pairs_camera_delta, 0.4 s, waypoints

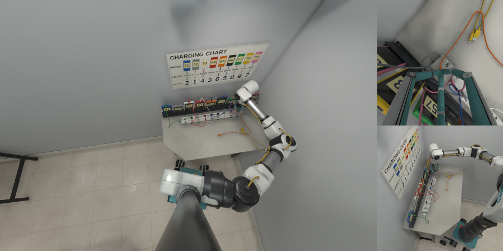R 401 -128 1131, 9 34 94, -89 45 -8, 0, tips 0 -2 199, 5 3 200, -2 4 199. Base. Camera 1079, 0 -36 -93

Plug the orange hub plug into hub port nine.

position x=+1 y=-1 z=-4 rotation rx=-0.5 ry=+0.0 rz=-0.4 grip=+71 thumb thumb_x=+0 thumb_y=+31 thumb_z=-18 index index_x=-41 index_y=-24 index_z=-27 middle middle_x=+38 middle_y=-25 middle_z=-26 | base forward=+0 left=+0 turn_left=+0.0
